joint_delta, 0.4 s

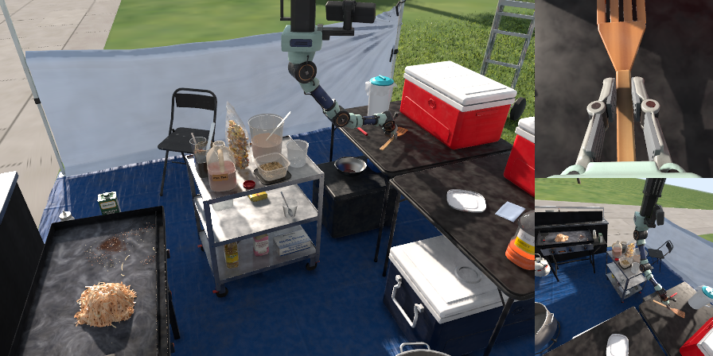R joints -26 31 53 30 -52 132, 532 365 806, 31 59 -74, 89 -47 0, 18. Torso joints 289. Base. Camera 165 -1937 1978, -15 82 -55, 99 16 -3

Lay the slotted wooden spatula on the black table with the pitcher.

R501540358553583419482 B500500500
